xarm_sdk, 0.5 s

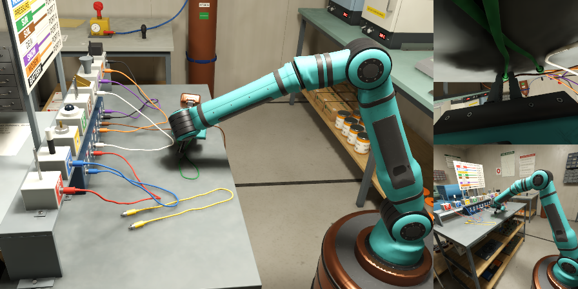R 782 -282 816, -16 -78 -60, 98 -20 0, 13. Base. Camera 842 980 1521, -10 -86 -51, -99 9 4
arm.set_servo_cartesian([782.0, -281.7, 816.3, -180.0, 53.2, 78.6])
arm.set_gripper_position(104)
base.move(0.0, 0.0, 0.0)

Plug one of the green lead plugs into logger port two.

arm.set_servo_cartesian([798.2, -217.8, 859.7, -180.1, 53.6, 89.5])
arm.set_gripper_position(0)
base.move(0.1, 0.0, 0.0)
